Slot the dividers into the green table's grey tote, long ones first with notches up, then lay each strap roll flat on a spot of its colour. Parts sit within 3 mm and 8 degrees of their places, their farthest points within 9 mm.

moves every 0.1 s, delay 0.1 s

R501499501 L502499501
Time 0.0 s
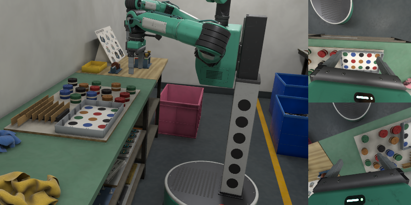C519 R469572705500600501474501404110e517529784 L481582585501600501473501404110e551535523

B501503503
B503510509
B505520518
B507530527
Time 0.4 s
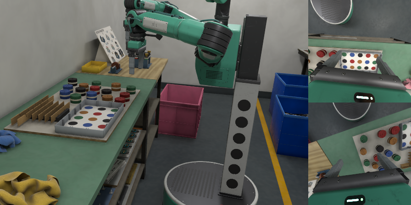C519 R466572699500600500476500403110e512529778 L482581579501600500476501403110e553535518

L500501496 B509539536
B510547544
B511554550
B513560556
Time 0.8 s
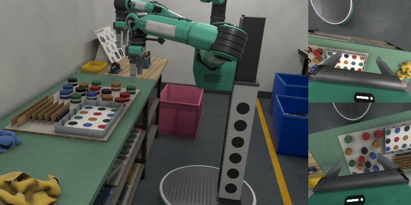C519 R454572664500600500489500401110e491529748 L486582547501600501488501401110e564535495

B513564559
B514567562
B514568562
B514567563
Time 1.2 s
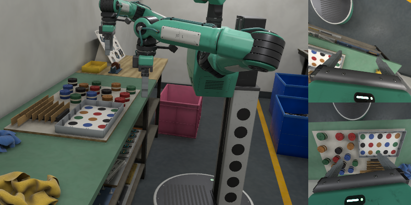C519 R446572611500600501506501400110e467529702 L498582502501600501506501400110e584535466

B513566561
B512561557
R502499502 B511555551
B511548546
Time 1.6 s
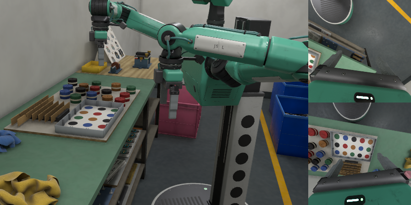C519 R448572562500600501523501403110e452529655 L517582462500600502523502403110e608535443

B510542539
B508532530
B505523522
B503512512
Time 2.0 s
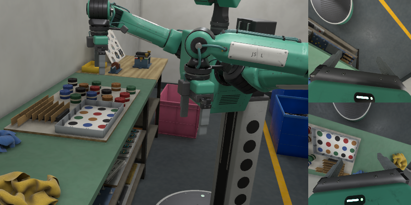C519 R452572534499600501533501405110e448529628 L531582442500600502532501405110e623535431

hold
hold
hold
hold
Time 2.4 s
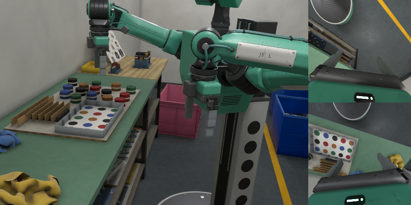C519 R452572534500600500533500406110e447529626 L531582442500600501533501406110e624535430

hold
hold
hold
hold
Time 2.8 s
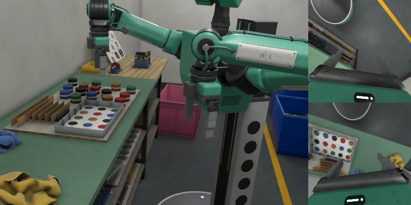C519 R452572533499600501533501406110e447529626 L532582441500600501533501406110e624535430

hold
hold
R495502505500501500460
R488506511500502500460
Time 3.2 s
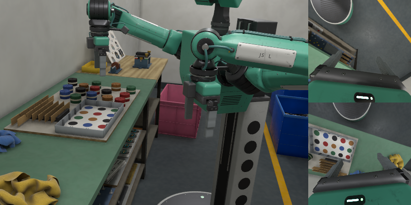C519 R451573534499600501533501406098e447529626 L532582441500600501533501406110e624535430

R478512519500506500460
R471517525500512500460
R471517525500516500460
R474514522500518500477
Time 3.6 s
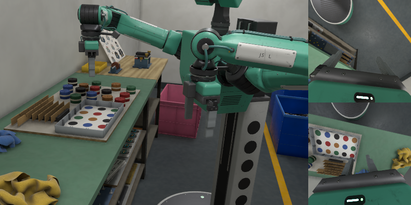C519 R440579542500600501518501402022e445534635 L531582442500600501533501406110e624535430

R476513520500519501500
R476513520500520501500
R476513520500519500500
R476513520500519500500
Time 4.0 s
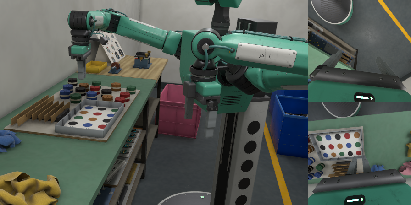C519 R429585550500600501489501401017e445537642 L532582441500600501533501406110e624535430

R477513519500519500500e500505512
R477513520500519500500e500505511
R477513520500519501500e500506511
R477513520500520501500e500507511
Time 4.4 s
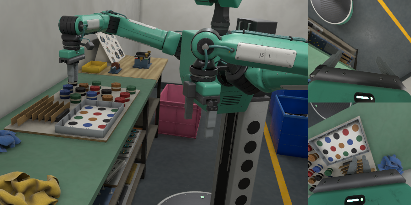C519 R419591558500600501462501408017e445539648 L532582441500600501533501406110e624535430

R477512519499520500500e500507510
R476513520500519500500
R476514520500519500500
R477513519500519501500
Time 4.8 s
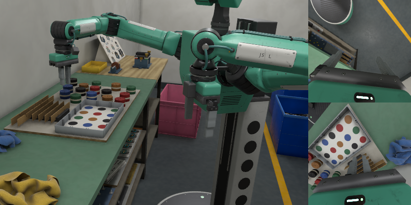C519 R409597566500600501437501423017e445542652 L531582441500600501533501406110e624535430

R477513520500519501500
R477513520500519500500
R476513520500519500500
R476513520500519501500
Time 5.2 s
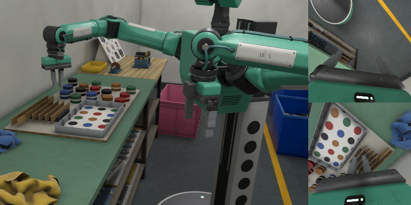C519 R398603574500600501417501443017e444546654 L531582441500600501533501406110e624535430

R476513520500520501500
R477512520500520500500
R477513520500519500500
R477514520500519500500
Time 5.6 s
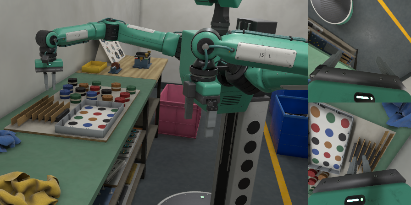C519 R388609582500600501405501470017e444549656 L531582441500600501533501406110e624535430

R477513519500519501500
R476513519500519501500
R475515521500519501500
R474519522500518500500e498510492
